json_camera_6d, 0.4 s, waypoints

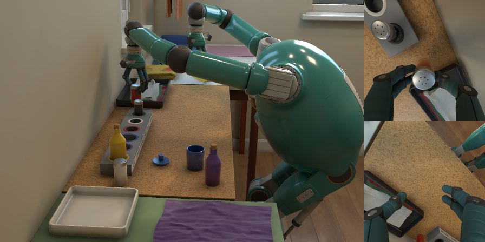R 59 -236 1958, 0 93 37, 65 29 -71, 71, tips 0 -45 146, 12 43 147, -12 43 147. L -185 -130 1827, -1 93 37, -81 -23 54, 33, tips 0 26 145, 12 -25 146, -12 -25 146. Base. Camera 663, 0 -93 -37
{"right": {"position": [0.059, -0.236, 1.958], "rotation": [0.761, -0.241, 0.602, 0.649, 0.286, -0.705], "gripper": 0.071, "thumb": [0.000, -0.045, 0.146], "index": [0.012, 0.043, 0.147], "middle": [-0.012, 0.043, 0.147]}, "left": {"position": [-0.185, -0.130, 1.827], "rotation": [-0.589, 0.296, -0.752, -0.808, -0.225, 0.544], "gripper": 0.033, "thumb": [0.000, 0.026, 0.145], "index": [0.012, -0.025, 0.146], "middle": [-0.012, -0.025, 0.146]}, "base": [0.000, 0.000, 0.000]}

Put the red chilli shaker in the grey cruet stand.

{"right": {"position": [0.059, -0.236, 1.957], "rotation": [0.761, -0.241, 0.602, 0.649, 0.287, -0.705], "gripper": 0.071, "thumb": [0.000, -0.045, 0.146], "index": [0.012, 0.043, 0.147], "middle": [-0.012, 0.044, 0.147]}, "left": {"position": [-0.133, -0.132, 1.790], "rotation": [-0.431, 0.334, -0.838, -0.902, -0.162, 0.399], "gripper": 0.018, "thumb": [0.000, 0.008, 0.138], "index": [0.012, -0.010, 0.142], "middle": [-0.012, -0.010, 0.142]}, "base": [0.000, 0.000, 0.000]}
